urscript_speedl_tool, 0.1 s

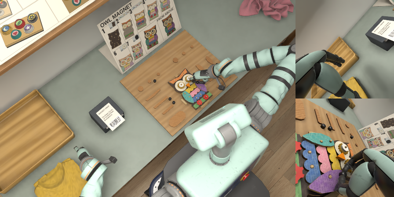R 271 1401 656, -3 100 1, -98 -3 20, 4, tips 14 26 90, 16 49 92, 5 37 55. L -210 1240 247, 1 100 0, 67 -1 -74, 81, tips 13 10 103, 18 -89 104, 3 -90 105. Base. Camera 1431, 2 93 38, 100 -2 0

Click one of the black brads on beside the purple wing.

speedl(in_tool([0.000, 0.000, 0.000, 0.00, 0.00, 0.00]), a=5) # right
rq_move(255) # right
set_thumb([0.000, 0.019, -0.009]) # right
set_index([0.005, -0.025, -0.015]) # right
set_middle([0.000, 0.010, 0.001]) # right
speedl(in_tool([0.000, 0.000, 0.000, 0.00, 0.00, 0.00]), a=5) # left
rq_move(0) # left
set_thumb([0.000, 0.000, 0.000]) # left
set_index([0.000, 0.000, 0.000]) # left
set_middle([0.000, 0.000, 0.000]) # left
set_base([0.000, 0.000, 0.00])
